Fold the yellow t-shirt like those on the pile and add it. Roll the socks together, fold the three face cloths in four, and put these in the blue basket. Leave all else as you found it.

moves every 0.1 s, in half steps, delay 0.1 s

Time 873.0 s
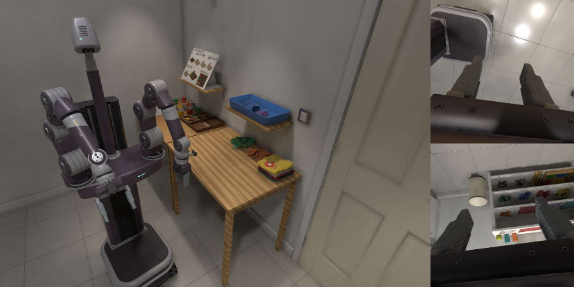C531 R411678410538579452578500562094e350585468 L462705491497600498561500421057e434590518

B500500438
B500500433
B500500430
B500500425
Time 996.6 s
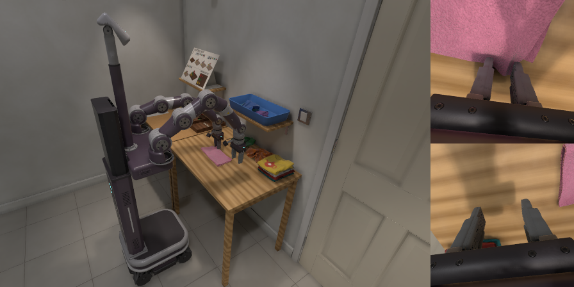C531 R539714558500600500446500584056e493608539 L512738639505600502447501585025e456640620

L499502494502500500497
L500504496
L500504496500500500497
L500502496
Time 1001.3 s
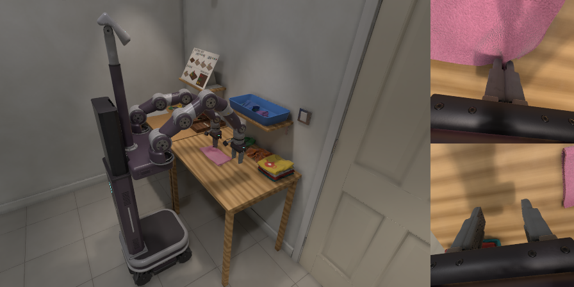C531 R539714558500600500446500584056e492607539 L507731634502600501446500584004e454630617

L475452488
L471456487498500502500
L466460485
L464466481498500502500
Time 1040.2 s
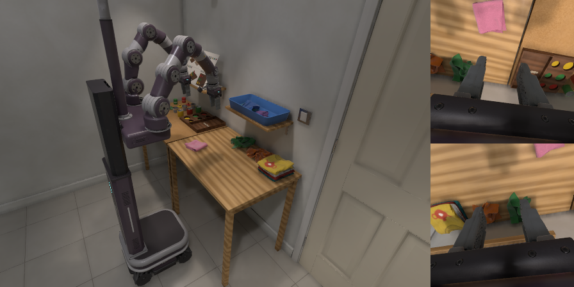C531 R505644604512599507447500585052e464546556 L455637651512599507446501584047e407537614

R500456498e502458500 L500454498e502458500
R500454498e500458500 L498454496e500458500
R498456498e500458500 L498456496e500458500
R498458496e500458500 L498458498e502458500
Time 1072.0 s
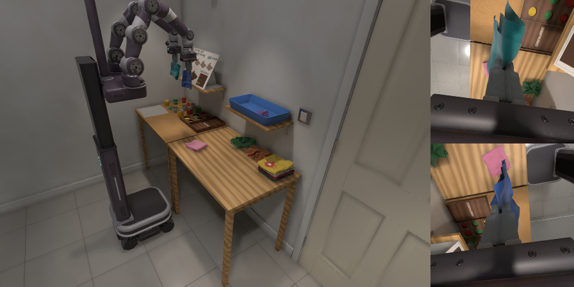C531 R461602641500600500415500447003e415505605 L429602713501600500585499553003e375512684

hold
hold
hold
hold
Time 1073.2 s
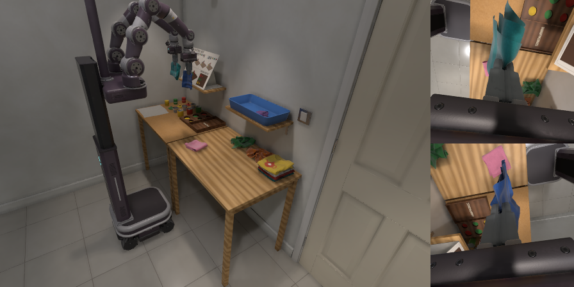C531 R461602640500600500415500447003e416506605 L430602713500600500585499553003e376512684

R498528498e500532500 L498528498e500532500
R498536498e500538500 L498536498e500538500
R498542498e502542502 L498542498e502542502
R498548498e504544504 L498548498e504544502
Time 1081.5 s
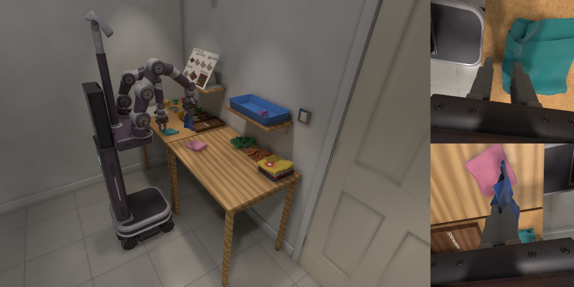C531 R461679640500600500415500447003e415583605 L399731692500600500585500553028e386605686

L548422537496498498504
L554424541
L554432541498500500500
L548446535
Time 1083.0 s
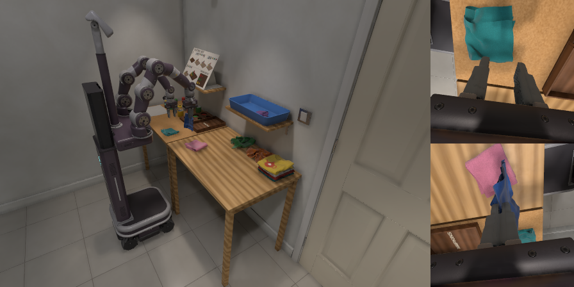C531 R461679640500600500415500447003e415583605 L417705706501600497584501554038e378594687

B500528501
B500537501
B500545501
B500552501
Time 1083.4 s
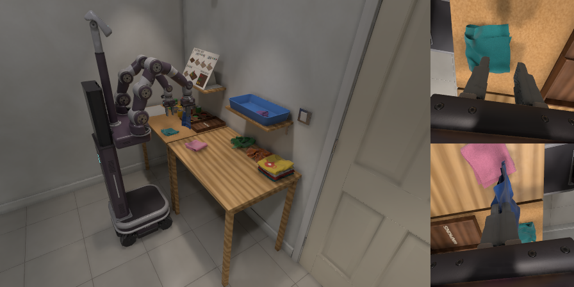C531 R455679650500600500415500447003e409583615 L410705716501600497584501554038e371594696

B500558501
B499563502
B499567502
L496498500 B500568502
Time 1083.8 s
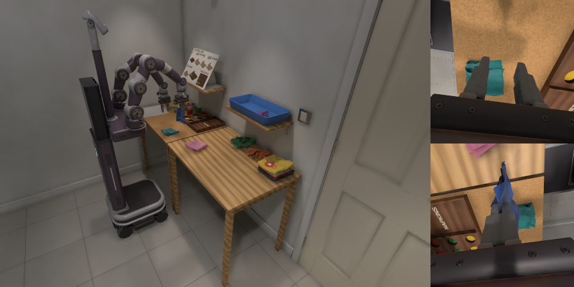C531 R442679671500600500416500446003e396583636 L397705737501600497584501554038e358594717

B500567501
B500567501
B500564502
B500560502
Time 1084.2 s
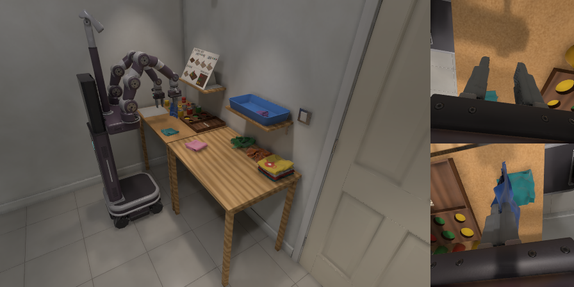C531 R425679697500600500416500446003e380583661 L380705762501600497584501554038e341594742

B500556501
B500549501
B499541501
B499533501
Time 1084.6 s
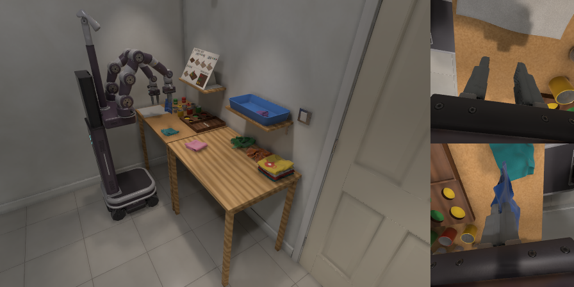C531 R411679718500600500416500445003e366583682 L366705783501600497584501555038e328594763

B500524500
B500514500
hold
hold
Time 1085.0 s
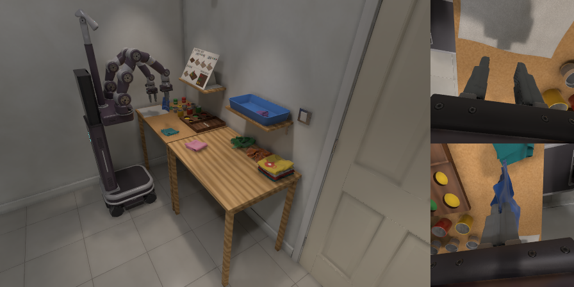C531 R405679727500600500416500445003e360583691 L359705793501600497584501555038e321594772

hold
hold
hold
hold
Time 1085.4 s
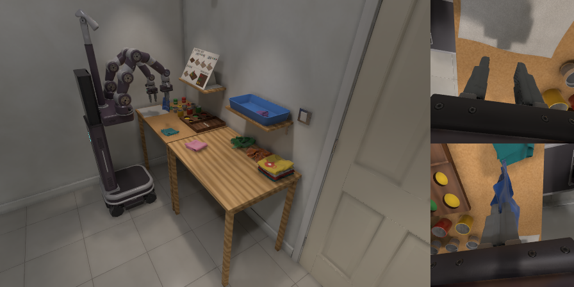C531 R405679727500600500416500445003e360583691 L360705792501600497584501555038e321594772

hold
hold
hold
hold
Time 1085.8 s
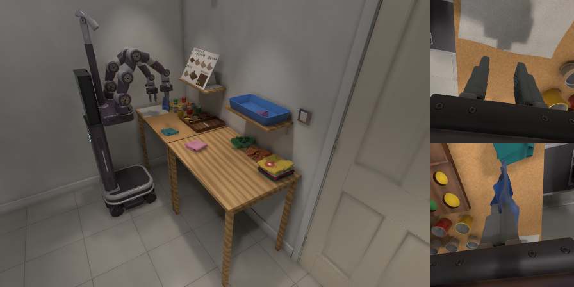C531 R405679727500600500416500445003e360583691 L360705792501600497584501555038e321594772

R482500504
R465504508 L498498500
R441510514 L496498500
R424518522 L494496503
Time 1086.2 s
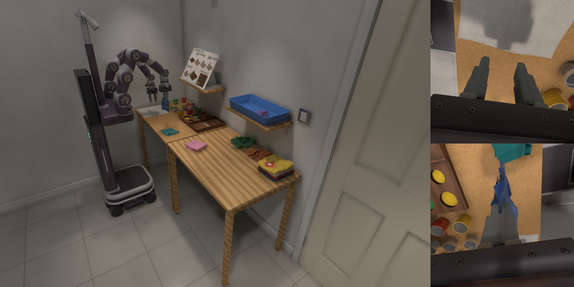C531 R402680728500600500416500445003e358582691 L360705792501600497584501555038e321594772

R422526524
R430532525500502502500 L496498502
R440538526 L496498502
R450542527 L496498502
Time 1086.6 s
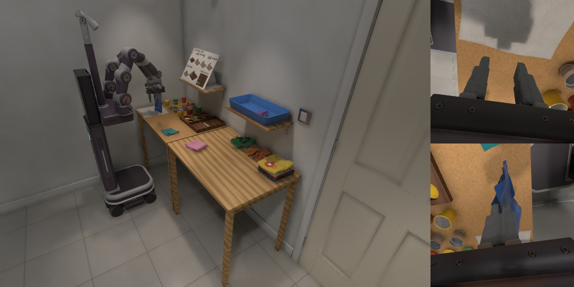C531 R386685733501600499416500446003e353582694 L359705793501600497584501555038e321594772

R461548528 L496496502
R471554529 L496496502
R477562528 L496498502500502498500
R484570526 L496498502500502498497
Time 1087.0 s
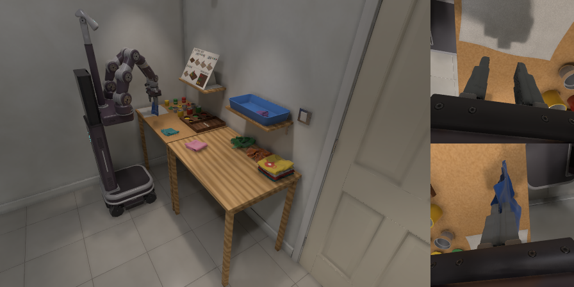C531 R378696739500600499416499446003e354586702 L358705794501600497584501555038e320594772

R500572518 L496496502500500500500
R514570515 L496496502
R528566517 L496498500
R538562522 L496498500
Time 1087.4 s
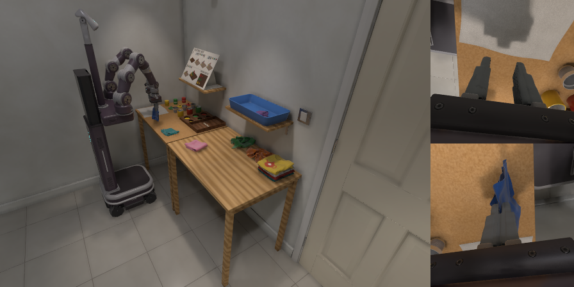C531 R377712744500600499416499446003e359595714 L358704795502600497584500554035e320593773

R545558526 L496496500
R547554527 L496496502
R549552529 L496498502
R549550529502500498500 L496498502
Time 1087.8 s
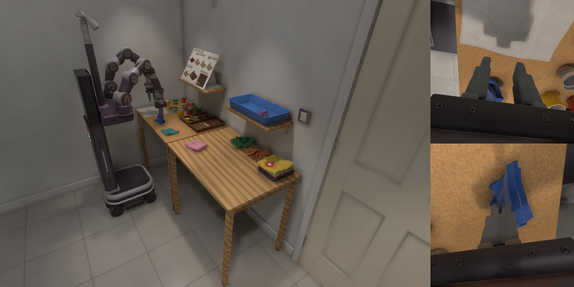C531 R386725750499600499416499446003e367607722 L357704795502600497584500554035e319593773

R551546531 L496496500500502500500
R551542531 L496496500
R541530524 L496498500
R528518515
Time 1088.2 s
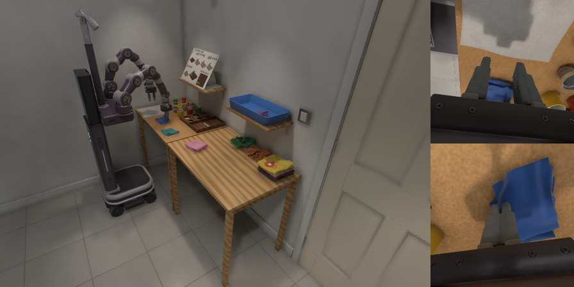C531 R397735757499600499416499446003e375619727 L356704796502600497584500554035e319593773

R515508507 L498498498
hold
hold
hold
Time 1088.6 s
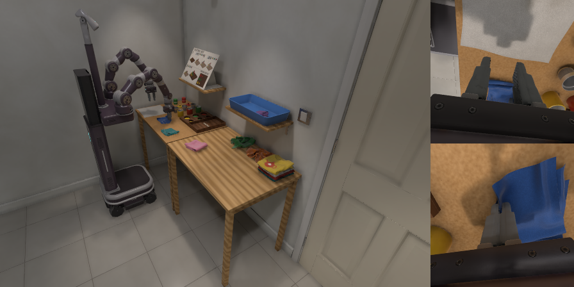C531 R401738759500600500416500446003e377623728 L356704796502600497584500554035e318593773

hold
hold
R500498500 L500498498
R502498500
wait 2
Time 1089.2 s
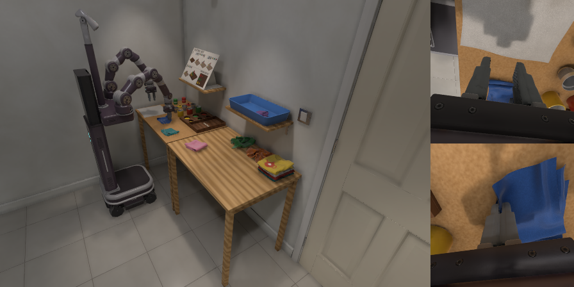C531 R401738759500600500416500446003e377623728 L356704796502600497584500554035e319593773

hold
R502498500502500500510
R504498500502500500520
R506500501
R506498503
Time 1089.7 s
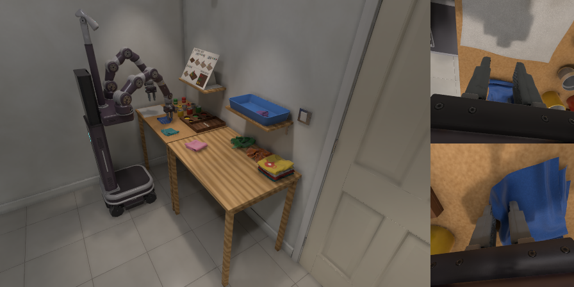C531 R402738759500600500416500446023e377623728 L356704796502600497584500554035e319593773

R506496503
R504496502500500500497
R504488502500500500496
R504478502500500500503 L500498498500498500500
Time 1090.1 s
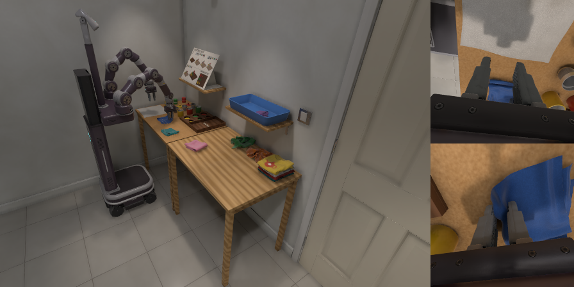C531 R403737760500600500416500446019e378624728 L356704796502600497584500554035e319593773

R502480500 L500500496500494500500
R500484498 L501500494502486500500
R497484494 L505502487502476502500
R497478492 L508502483502466502500
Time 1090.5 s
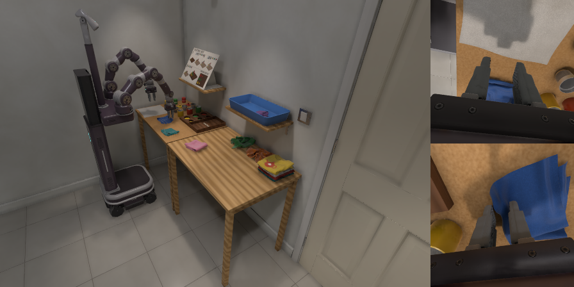C531 R404733761500600500416500446023e377621727 L357704795502600498580500560035e319593773

R499476488502500502500 L510504479502462502500
R499476486502500502504 L512506477502462502500
R498476484 L516508474502462502500
R498474482500500500503 L517508472502462500500
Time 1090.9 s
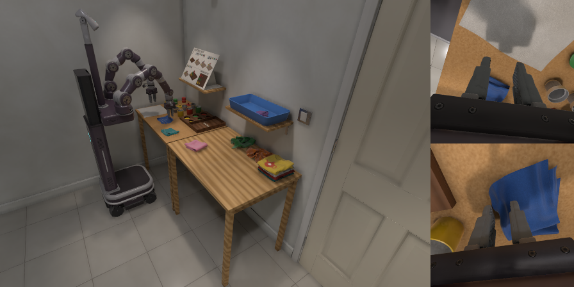C531 R404729758499600501416500446027e377617724 L359706791500600499560500580035e321594771

R501472472 L519510466502462500500
R502472462502500502500 L520512462500462500500
R505472449 L524516459500462500500
R508472441 L528516455500462500500
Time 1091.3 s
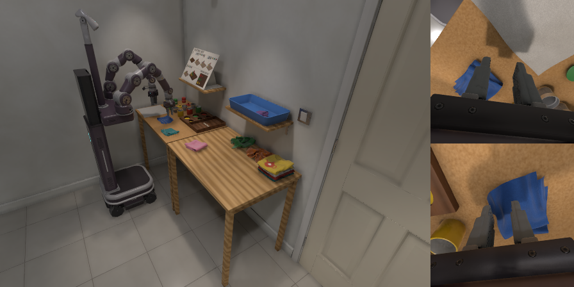C531 R404723752499600503416500446028e376611720 L364709784500600501534499594035e325595768

R512472437500500500503 L529518453500462498500
R511474433 L531520451500462498500
R511478429 L533520446498462500500
R511482429 L535520444498462498497
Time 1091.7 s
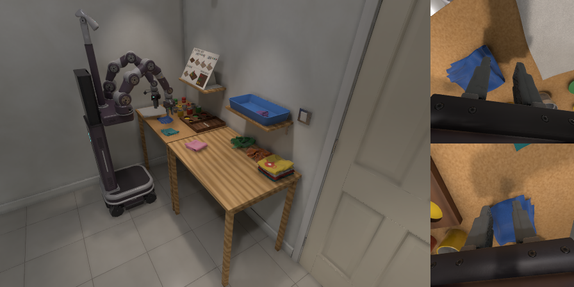C531 R407717738499600504416501446031e377603710 L371713773500600501506499600035e331599763

R509486433500500502500 L535522444500462498500
R510490435500500502503 L535524444500462500500
R510492435 L536524440498464500500
R510494435500500500500 L538526436498462498500
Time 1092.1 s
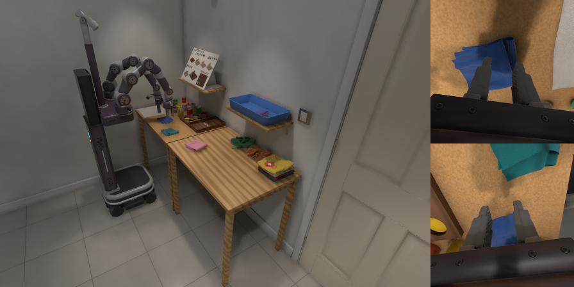C531 R409715723498600505416500446034e378599701 L379718761499600501476499597032e338604756

R509496433502500502500 L542526434500462498500
R509496433 L542526436500464498500
R507496449 L531522449500472498500
R503498468500500500500 L521514466498482498500
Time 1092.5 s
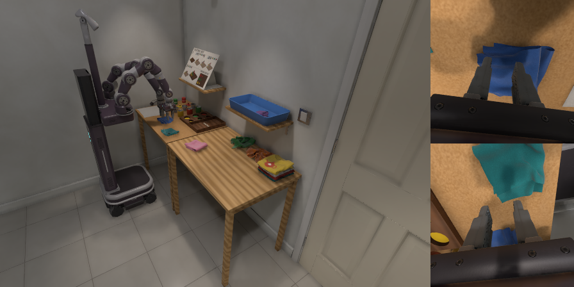C531 R411714709497600506416501446034e380597692 L388724747499600501451499587032e345612748

R500498484 L510506483498492498500
hold
hold
hold
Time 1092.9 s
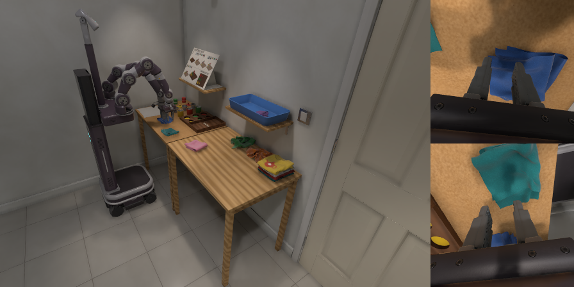C531 R412714706496600507416501446034e381596689 L391726743500600501446499584032e347615745

hold
hold
R496498502 L496498502
hold
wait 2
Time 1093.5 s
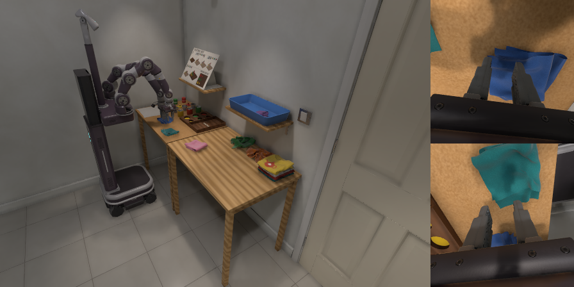C531 R412714706496600506416500446034e381596690 L390726744500600500446500584032e347615746

L504504502
L509510505502500500500
L513520507504500502500
L517530508504500504500
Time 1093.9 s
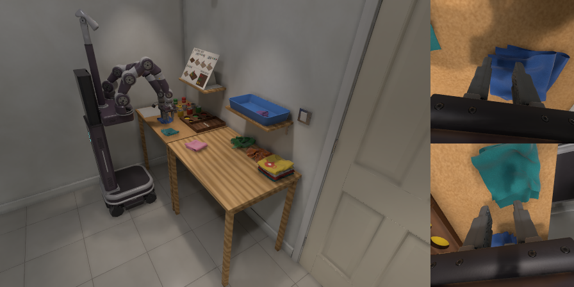C531 R411714706497600506416501446034e381596690 L392727744500600501446499584032e348616746

L513536507504500504500
L507536505504500502500
L502528502
L500518500502500500500
